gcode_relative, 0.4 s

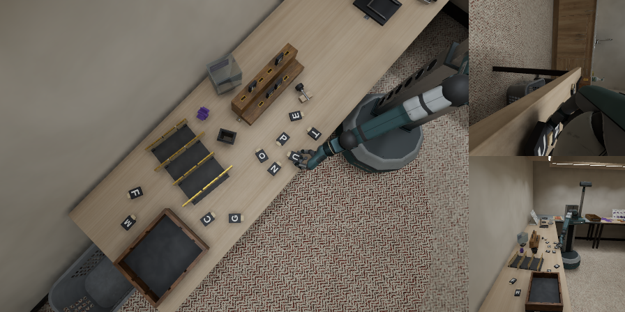R 624 -515 20, 3 -71 -70, 100 4 0, 21, tips 15 21 124, 16 70 125, 6 44 72. Base. Camera 952 -660 1221, -17 -9 -98, -47 88 0

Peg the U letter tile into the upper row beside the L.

G91 G1 X-30.7 Y-33.0 Z49.1 A2.7 B-9.5 C-8.8 S7.2
M100 (thumb) -0.7 -11.0 2.8
M100 (index) -1.9 11.2 3.8
M100 (middle) 0.1 0.1 -3.9
